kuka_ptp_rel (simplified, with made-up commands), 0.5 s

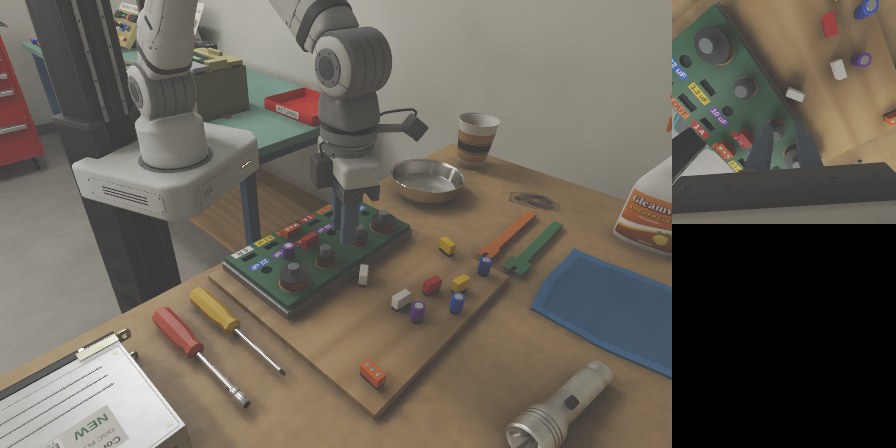R joints 25 30 92 0 57 -66, 570 -244 103, -1 0 -100, 65 -76 0, 25. Torso joints 500. Camera 743 -713 443, -30 77 -55, 92 38 2

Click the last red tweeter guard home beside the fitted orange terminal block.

PTP_REL {A1 -5.37, A2 14.00, A3 -22.38, A4 -0.32, A5 8.30, A6 -6.83}
GRIP(23.3)
